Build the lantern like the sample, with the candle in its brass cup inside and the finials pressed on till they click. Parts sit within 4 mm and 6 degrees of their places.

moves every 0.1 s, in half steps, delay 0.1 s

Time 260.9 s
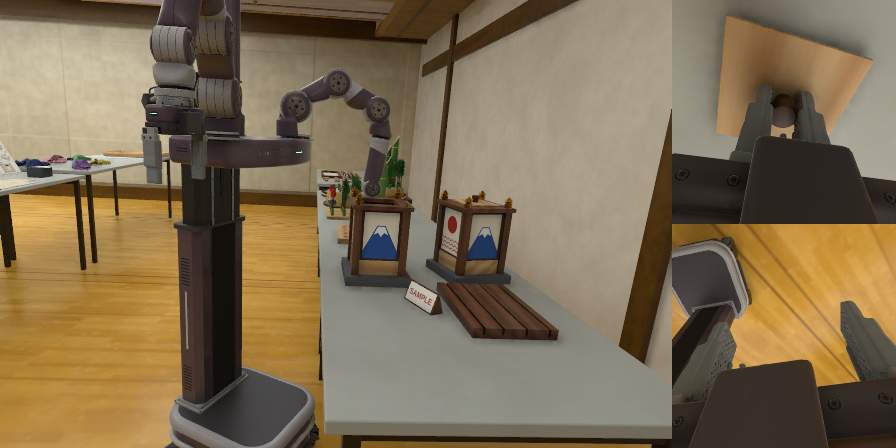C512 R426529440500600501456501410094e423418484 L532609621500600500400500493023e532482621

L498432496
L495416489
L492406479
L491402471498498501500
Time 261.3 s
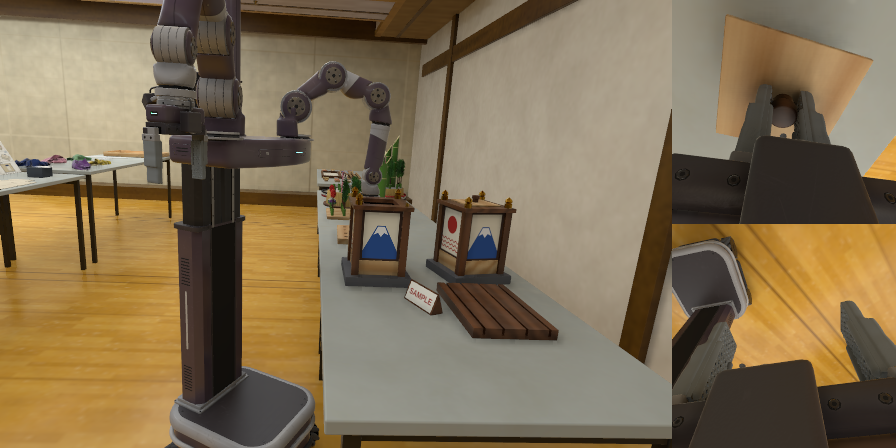C512 R426529440500600501456501410094e423418484 L532595620500600501400500493023e530468619

Re498500501 L491400467e479404470
Re500502500 L491402467e483404468
Re500502500 L490404465e471408467
L492402464e447410472
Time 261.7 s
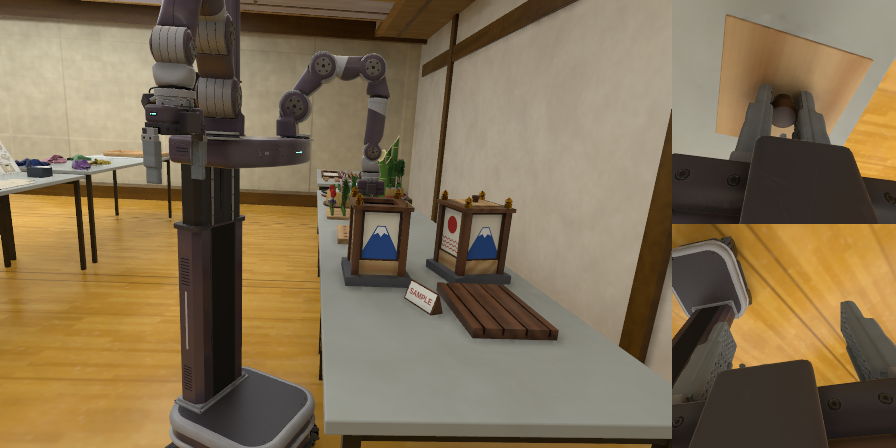C512 R426529440500600501456501410094e423418484 L530574613500600500400500492023e525447613

L492402464500498500500e429416476
L490400465
L491402462499498503500
L493406457
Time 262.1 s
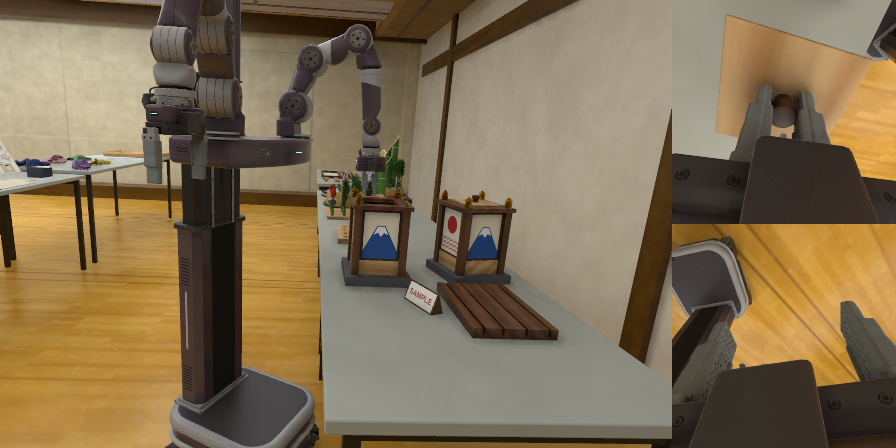C512 R426529440500600501456501410094e423418484 L528552605501600501400501491023e510427607

L492422442498498501500
L493442424498496501500
L496468407498496501500
L501492398498496501500
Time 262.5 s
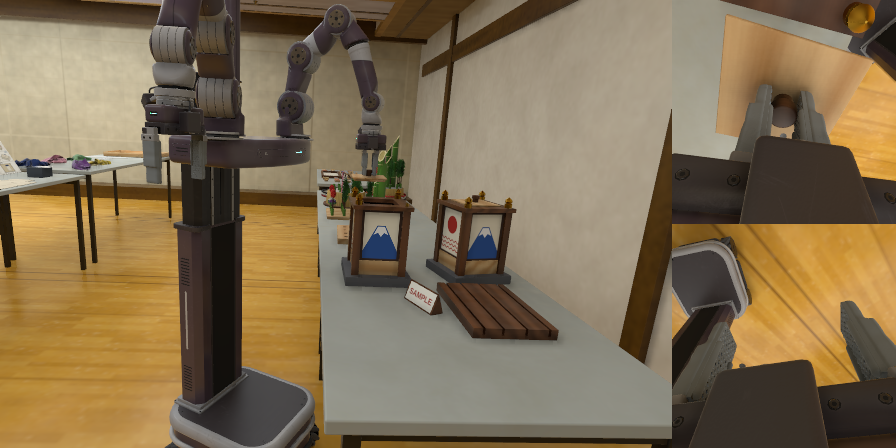C512 R426529440500600501456501410094e423418484 L527535592500600501401501489023e496416602

L511508397496496502500
L522516406496496502500
L528520427
L528520451497498499500
